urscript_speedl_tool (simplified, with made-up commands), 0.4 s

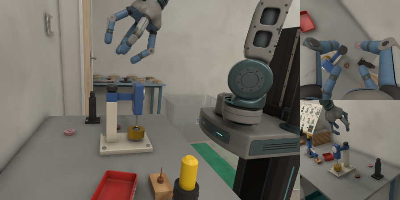R -80 -8 550, -53 83 -19, -30 3 95, 69, tips 0 -45 158, 44 0 157, 0 44 157, -44 0 157. Base. Camera 297, 2 25 97, 100 -6 0

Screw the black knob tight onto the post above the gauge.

speedl(in_tool([0.000, 0.000, -0.005, 0.00, 0.02, 0.00]), a=5)
rq_move(145)
set_thumb([0.000, 0.000, 0.000])
set_index([0.000, 0.000, 0.000])
set_middle([0.000, 0.000, 0.000])
set_ring([0.000, 0.000, 0.000])
set_base([0.000, 0.000, 0.000])
